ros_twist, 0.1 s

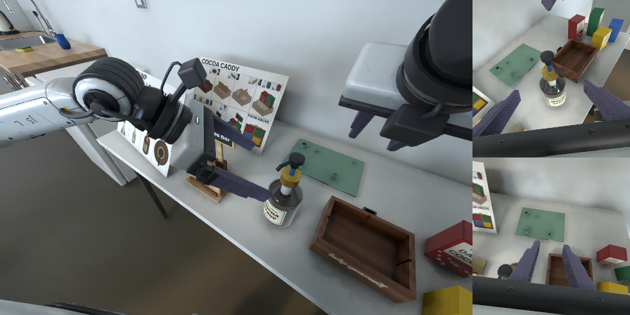R 414 -171 316, 59 -29 -76, -44 -90 0, 46. L 395 18 227, 23 -72 -66, -95 -30 0, 128. Camera 150 14 491, 70 12 -70, 17 -99 0

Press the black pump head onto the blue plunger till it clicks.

finished: true
